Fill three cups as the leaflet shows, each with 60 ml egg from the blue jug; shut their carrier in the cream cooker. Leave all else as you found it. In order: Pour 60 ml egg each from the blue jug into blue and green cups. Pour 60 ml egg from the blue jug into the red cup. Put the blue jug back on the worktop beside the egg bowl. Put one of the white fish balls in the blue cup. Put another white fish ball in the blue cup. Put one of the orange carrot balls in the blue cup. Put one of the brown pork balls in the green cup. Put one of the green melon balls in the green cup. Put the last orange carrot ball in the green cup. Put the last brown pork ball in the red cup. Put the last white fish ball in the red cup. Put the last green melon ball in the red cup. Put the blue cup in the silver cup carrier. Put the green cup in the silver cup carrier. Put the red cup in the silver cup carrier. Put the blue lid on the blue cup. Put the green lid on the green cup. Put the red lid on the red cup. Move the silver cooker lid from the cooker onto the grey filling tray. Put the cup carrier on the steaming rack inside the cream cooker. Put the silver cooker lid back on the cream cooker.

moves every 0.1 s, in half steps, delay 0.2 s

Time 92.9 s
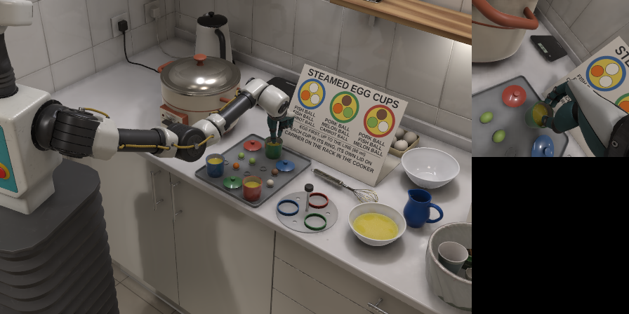C537 R536794673500600500530500595027t514526625i524568626m506568625r489542557l478541552e467750602

Rr500501503l500500503
R496492498r500500502l500500502
R488478493t500501500r500500502
R479464487
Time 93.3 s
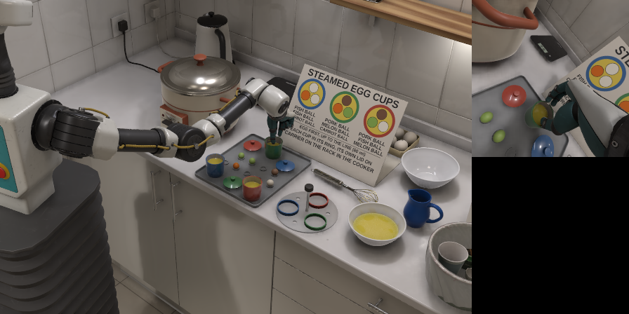C537 R536794673500600500530500595033t515523625i523571625m506570625r490541564l478540557e467750602

R462470473500502500500l501500501
R444484462r500499501
R435498455l500499501
R431506453
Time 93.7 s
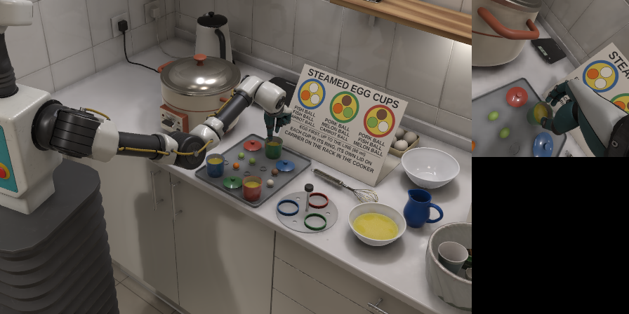C537 R532789670500600500531500595032t515524625i523571625m506570625r490541565l478540559e466756597

R441516460
R462528475
R483530491
R494516498
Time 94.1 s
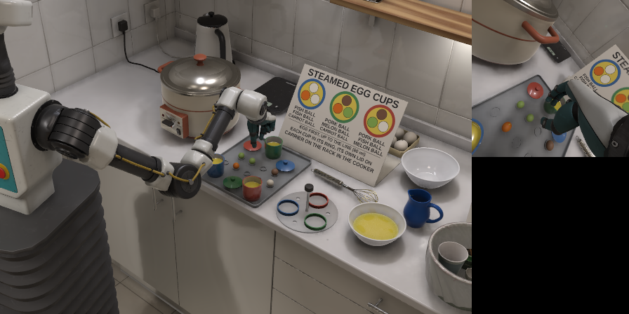C537 R519790661501600500531500595032t515524625i523571625m506570625r490540566l478539560e463769582

R498502498498500500500
hold
hold
R496512498
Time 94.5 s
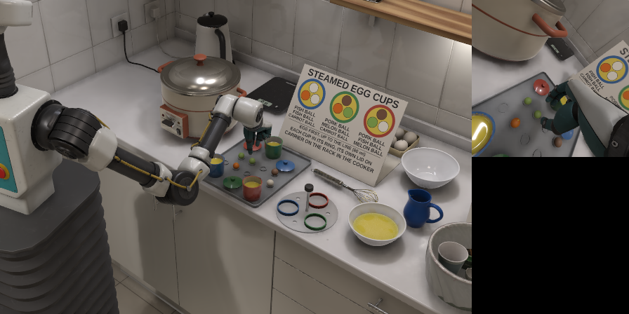C537 R517795660500600500531500595032t515524625i523571625m506570625r490540566l478539560e462772579

R496528498
R496542498
R498546498502500500500
R498540498
